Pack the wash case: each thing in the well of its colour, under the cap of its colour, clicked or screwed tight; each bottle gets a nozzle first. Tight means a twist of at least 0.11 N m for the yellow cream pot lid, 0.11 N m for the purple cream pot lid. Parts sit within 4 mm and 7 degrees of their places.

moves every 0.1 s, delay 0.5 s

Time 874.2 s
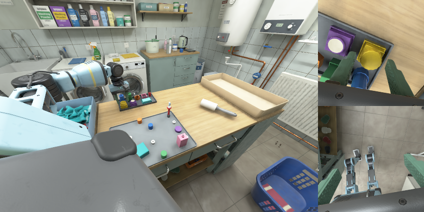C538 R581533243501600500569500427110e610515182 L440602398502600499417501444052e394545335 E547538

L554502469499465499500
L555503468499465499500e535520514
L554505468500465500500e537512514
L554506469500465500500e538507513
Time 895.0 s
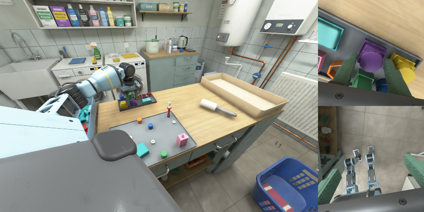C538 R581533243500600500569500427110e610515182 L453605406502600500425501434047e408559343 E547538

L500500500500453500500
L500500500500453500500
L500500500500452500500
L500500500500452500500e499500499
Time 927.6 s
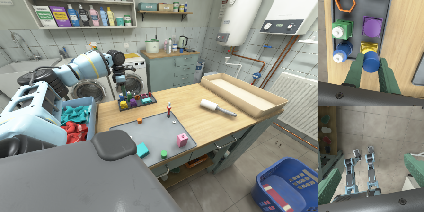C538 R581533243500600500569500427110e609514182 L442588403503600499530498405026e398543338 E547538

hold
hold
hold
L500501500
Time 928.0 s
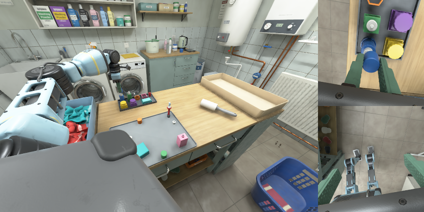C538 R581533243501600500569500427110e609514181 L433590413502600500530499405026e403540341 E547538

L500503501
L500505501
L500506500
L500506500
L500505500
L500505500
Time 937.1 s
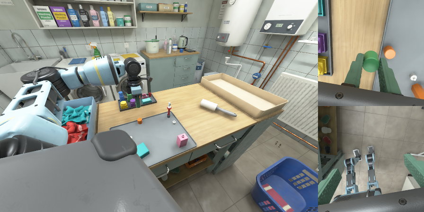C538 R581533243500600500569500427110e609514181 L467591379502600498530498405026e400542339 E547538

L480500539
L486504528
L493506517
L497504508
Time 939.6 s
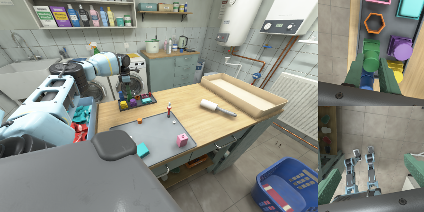C538 R581533243501600500569500427110e609513181 L445596420502600500530500405026e416539348 E547538

L500516500
L500501502
L499499501499500500500
hold
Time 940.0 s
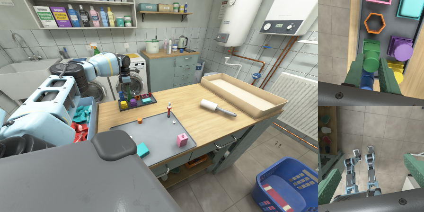C538 R581533243500600500569500427110e609514182 L445597420502600501530500405026e416540348 E547538

hold
L500500500
hold
L500500500500500500518
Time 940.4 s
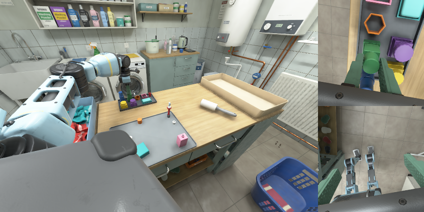C538 R581533243500600500569500427110e609514181 L445597420502600500530500405026e416540348 E547538

hold
hold
hold
L500498500
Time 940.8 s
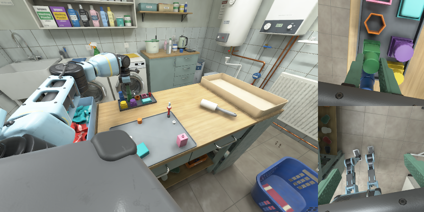C538 R581533243501600500569500427110e609513181 L445597420502600501531500405026e416540348 E547538

L500492500
L503484496
L512475487
L522472476
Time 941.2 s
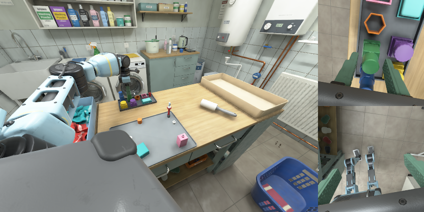C538 R581533243501600500569500427110e609513181 L445597420502600501530500405044e416540347 E547538

L532478464499499501500
L538486457
L541491455499499500500e493497495
L541494454e497495498
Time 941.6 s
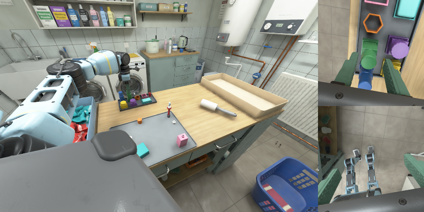C538 R581533243500600500569500427110e609513181 L446592418502600501531500405044e415539347 E547538

L542496453
L542499453499499499500
L542502453
L542502452499499500500
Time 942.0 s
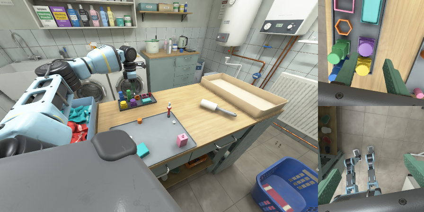C538 R581533243500600500569500427110e609513181 L461583402501600500531500405044e410538345 E547538

L542503452e520490507
L542505453499499500500
L541506453
L541507453
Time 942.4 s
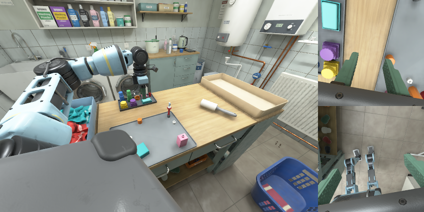C538 R581533243500600500569500427110e609514181 L478582381501600500533500406044e410536344 E547538

L541508454499499499500e537489507
L540510455
L538511456
L535514460
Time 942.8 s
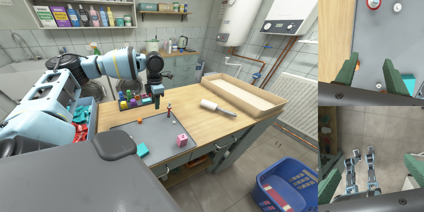C538 R581533243501600500569500427110e609514181 L496583361500600500534500406044e418533348 E547538

L528515469500499500500e536496500
L520514477
L512511486
L505509494
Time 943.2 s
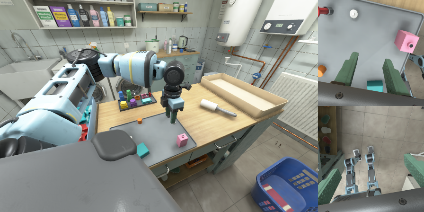C538 R581533243501600500569500427110e609514181 L514587340500600499535499406044e435529351 E547538

L501505499
hold
L500500500
hold
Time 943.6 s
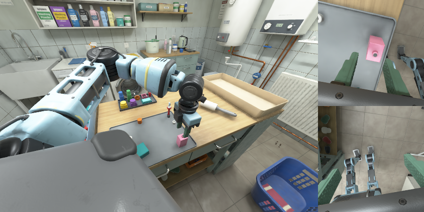C538 R581533243500600500569500427110e609513181 L525593327500600499536499407044e451528351 E547538

L500502500
L500509501500500499500
L500516501
L500522500
L500524500
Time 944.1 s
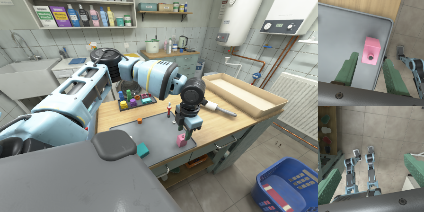C538 R581533243501600500569500427110e609513181 L526595326500600499536499407044e453529351 E547538

L500518500
L500510500
L500504500
L500501500
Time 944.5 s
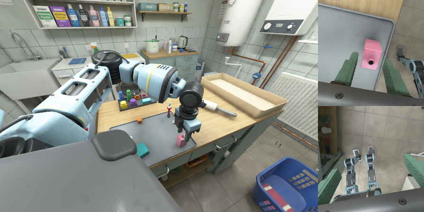C538 R581533243501600500569500427110e609513181 L526600327501600499536498407044e453531352 E547538

hold
hold
L500500500500500500480
hold
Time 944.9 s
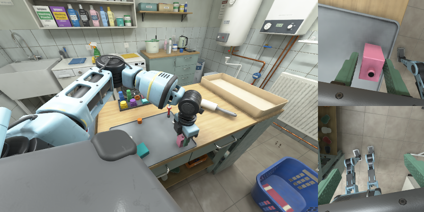C538 R581533243500600500569500427110e609513181 L526607327501600499536498407044e454535352 E547538

hold
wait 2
L500500500500500500493
L500500500500500500504
hold
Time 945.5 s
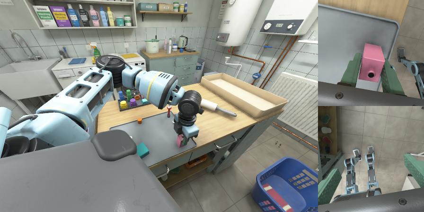C538 R581533243500600500569500427110e609513181 L526607327501600499536498407030e454535352 E547538

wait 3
L500492500
L500483502
Re500500501 L497469509500498500500e490484498
L493458517500495500500e482480498
L488455529500492500500e477485498
L483458540500489501500e473489498
L480465548500487501500e474491497
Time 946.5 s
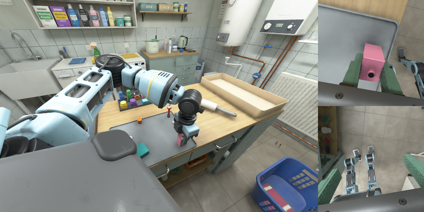C538 R581533243500600500569500427110e609513181 L526605327501600499536498407029e454534352 E547538

L479473552500486500500
L477479555500485500500
L476484557501485500500
L475491558501485501500e489501499
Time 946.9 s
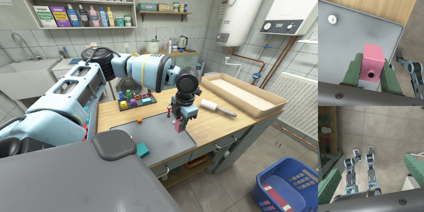C538 R581533243500600500569500427110e609514181 L522587337502600499545498410029e447528352 E547538

L475496559501484501500e493500499
L476500559501484500500e498501500
L476505558501484500500
L476510558501485500500
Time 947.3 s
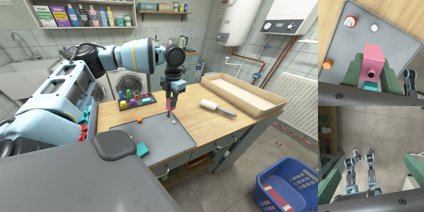C538 R581533243501600500569500427110e609513181 L512575360502600498563498422029e435526350 E547538

L477516557501485501500
L479523552501486501500
L481529546501488500500
L486532533501491500500
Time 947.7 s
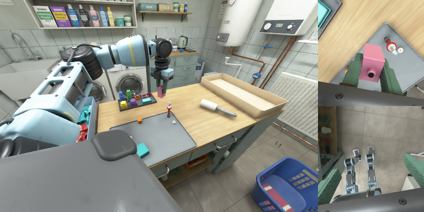C538 R581533243500600500569500427110e609514181 L501574386502600499580498440029e432527350 E547538

L492532521501495501500e516512501
L498524510501498501500
L500515504501499500500
L500507501
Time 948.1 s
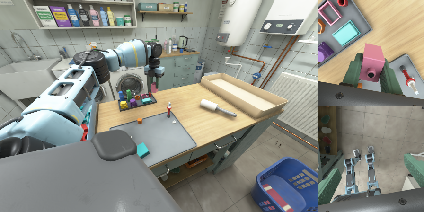C538 R581533243501600500569500427110e609514181 L491582410502600499591497459029e438531352 E547538

hold
hold
hold
B501499501
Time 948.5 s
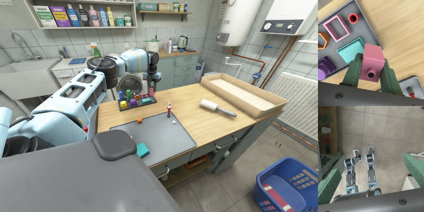C538 R581533243501600500569500427110e609514181 L488593418502600500594498465029e445536353 E547538

B504497504
B508494508
B512490512
L502501500 B517486516
B521483520
L501500500 B525480524
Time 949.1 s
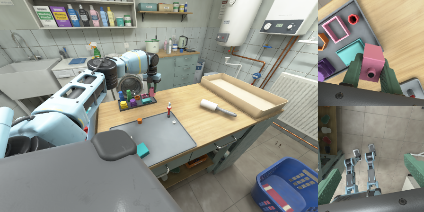C538 R581533243501600500569500427110e609514181 L488594418502600500594498466029e445537353 E547538

B528477528
B532475531
B535473533
B538471536
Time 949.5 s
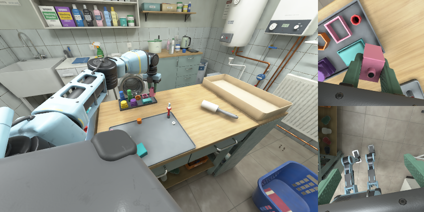C538 R581533243501600500569500427110e610514181 L488594418502600500594498466029e446537353 E547538

B540469539
B542467541
B544466542
B545465543
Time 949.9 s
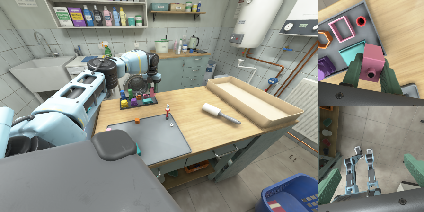C538 R581533243501600500569500427110e610514181 L488594418502600500594498466029e446537353 E547538

B547464544
B547464545
B547464546
B547464545
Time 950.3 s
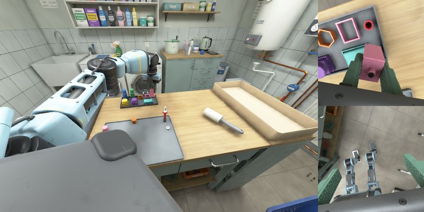C538 R581533243501600500569500427110e609514181 L488594418502600500594498466029e445537353 E547538

B547464544
B545465543
B544466542
B542468541
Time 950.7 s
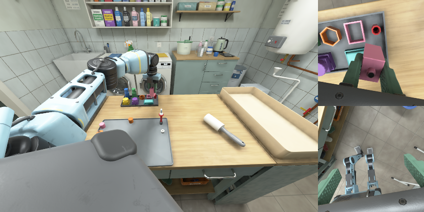C538 R581533243500600500569500427110e609514181 L488594418502600500594498466029e445537353 E547538

B540469538
B537471535
B534473533
B530476530
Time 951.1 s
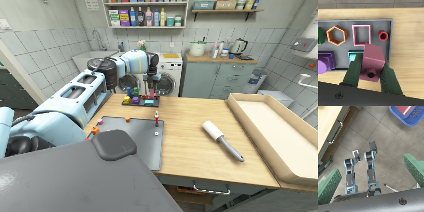C538 R581533243500600500569500427110e609514181 L488594418502600500594498466029e445537353 E547538

B527479526
B523481523
B520484519
B516487515
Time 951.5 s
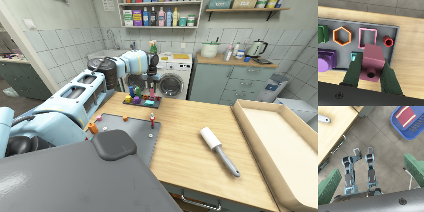C538 R581533243500600500569500427110e609514181 L488594418502600500594498466029e445537353 E547538

B511491511
B507494508
hold
hold
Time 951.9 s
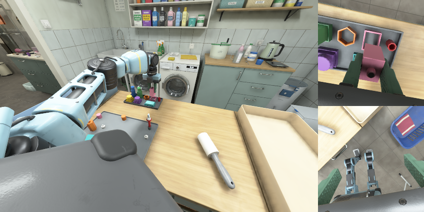C538 R581533243500600500569500427110e609514181 L488595418502600500594498466029e445537353 E547538

hold
hold
hold
L504502504
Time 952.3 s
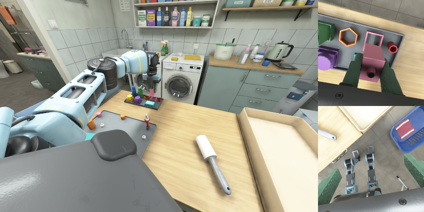C538 R581533243500600500569500427110e609514181 L488594418502600500594498466029e445537353 E547538

L506505508500501500500
L505510507
L502513504
L501509501
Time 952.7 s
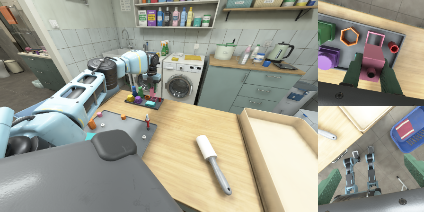C538 R581533243501600500569500427110e609514181 L488594418502600500594498466029e445537353 E547538

hold
hold
hold
L499502501500500501500
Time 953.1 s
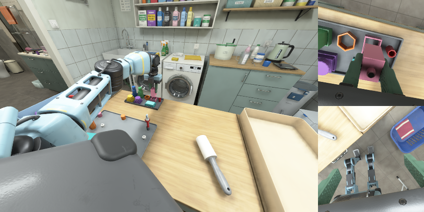C538 R581533243500600500569500427110e609514181 L490597420502600500594498465029e451539353 E547538

L499505501
L500510500
L500513500
L500513500
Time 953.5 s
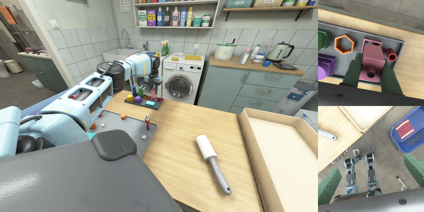C538 R581533243501600500569500427110e609514181 L490599420502600500594498465029e452541353 E547538

L500511500
L500508500
L500505500
hold
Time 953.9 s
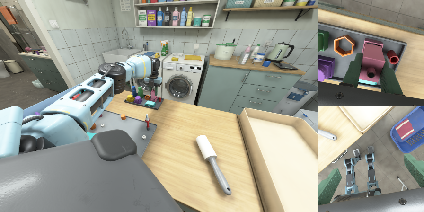C538 R581533243500600500569500427110e609514181 L490602421501600500594499465029e453542353 E547538

hold
L500501500500500500515
hold
hold
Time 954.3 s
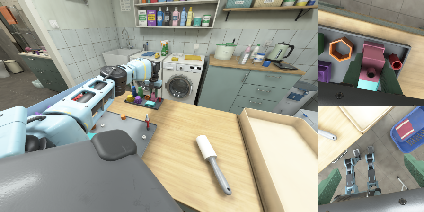C538 R581533243500600500569500427110e609514181 L490607421501600500594499465029e453544353 E547538

hold
L500498500
L500492500
L499484499
L494471495500501500500
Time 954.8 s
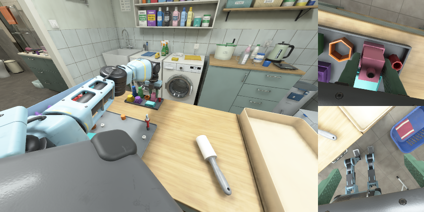C538 R581533243500600500569500427110e609514181 L490607421502600500594499465044e453545353 E547538

L487461490500502500500e469475499
L477465482500503500500
L469475475500504500500
L463482471500505500500
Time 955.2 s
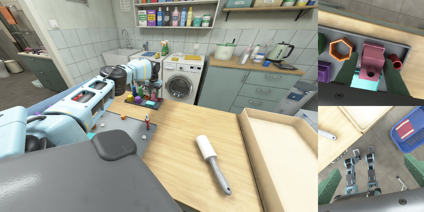C538 R581533243500600500569500427110e609514181 L490606421501600500594499465044e453544353 E547538

L458486466499506500500
L453491462499507500500
L451495460499508500500
L451497460499507500500
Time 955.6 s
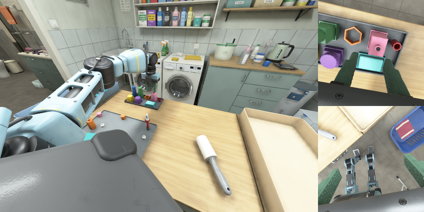C538 R581533243500600500569500427110e609514181 L484592416501600501592499462044e439536352 E547538

L451500461499507500500
L450503460499507501500e455526463
L450504460499507500500e459527461
L451506461499508500500e462522457
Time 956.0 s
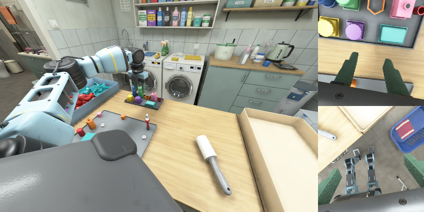C538 R581534243500600500569500427110e609514181 L466585402501600501589499454044e412537345 E547538

L450508461499508501500e463510452
L451509461499507501500e464497447
L453510462499506500500e469487443
L457511467500506500500e475482446
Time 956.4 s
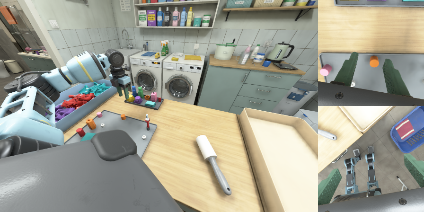C538 R581533243500600500569500427110e609514181 L444585384501600501583500444044e389547331 E547538

L466512473500505501500e484490457
L476511481499504501500e490499469
L486510489499502500500
L493507495
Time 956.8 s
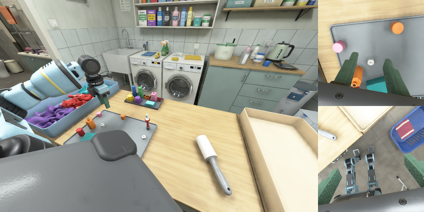C538 R581533243500600500569500427110e609514181 L423588367501600501576500435044e373552310 E547538

hold
hold
hold
L500507500
